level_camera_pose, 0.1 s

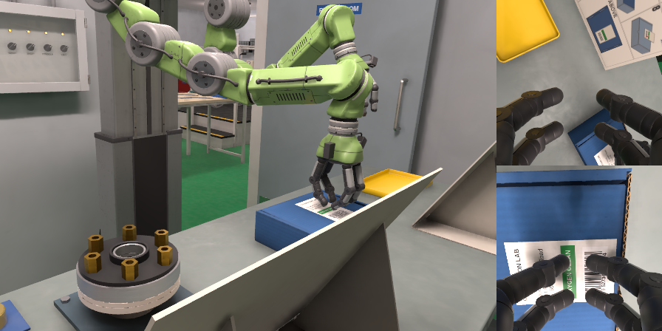R 202 296 799, -1 100 0, 70 0 -71, 14, tips 18 -16 145, 18 14 144, -18 13 145, -18 -13 144. L 313 128 1048, 32 91 -28, 27 -37 -89, 30, tips 18 23 146, 18 -23 147, -18 -23 147, -18 23 147. Base. Camera 1269, 1 27 96, 100 -5 0
R550574450499600500570500429014t500500500i500500500m500500500r500500500 L578532512532591472527463411030t500500500i500500500m500500500r500500500 B500500500

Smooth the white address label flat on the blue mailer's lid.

R550577450499600500570501429022t500497501i500505502m500506502r500494502 Lt500499500
